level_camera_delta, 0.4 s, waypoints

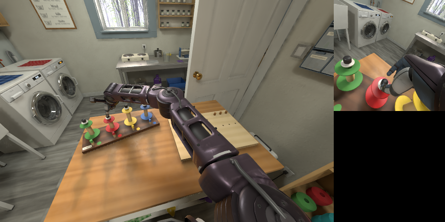R -333 399 468, -30 94 -16, -47 0 88, 14, tips 12 21 104, 13 58 105, 5 37 62, -8 33 55, -18 33 50. Base. Head -32 39. Camera 549, 0 64 77, 100 0 0

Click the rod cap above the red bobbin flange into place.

R500511500t500500500i500500500m500500500r500500500l501500499 B500500500 E500500
